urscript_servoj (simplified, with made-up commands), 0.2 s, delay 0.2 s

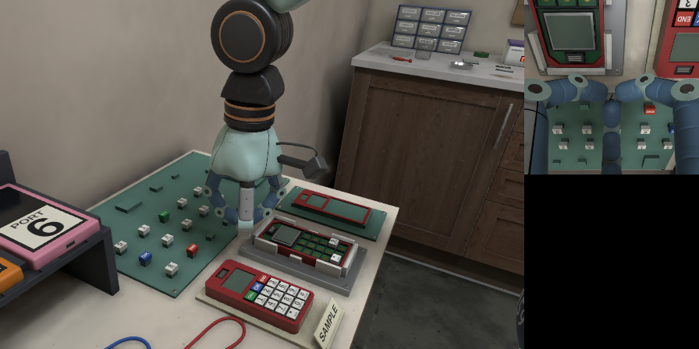R joints -4 30 114 -1 28 -51, 431 34 37, 1 0 -100, 55 84 0, 9, tips 0 -13 132, 11 6 132, -11 6 133. Torso joints 280. Base. Camera 252 431 345, 33 -82 -46, -92 -40 6
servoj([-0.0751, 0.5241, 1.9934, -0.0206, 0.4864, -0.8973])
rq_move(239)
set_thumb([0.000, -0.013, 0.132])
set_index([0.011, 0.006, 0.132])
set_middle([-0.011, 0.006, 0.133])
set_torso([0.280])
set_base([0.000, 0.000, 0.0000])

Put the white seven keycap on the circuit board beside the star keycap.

servoj([-0.0668, 0.4018, 2.2923, -0.0278, 0.3147, -0.8972])
rq_move(255)
set_thumb([0.000, -0.010, 0.130])
set_index([0.006, 0.003, 0.129])
set_middle([-0.006, 0.003, 0.130])
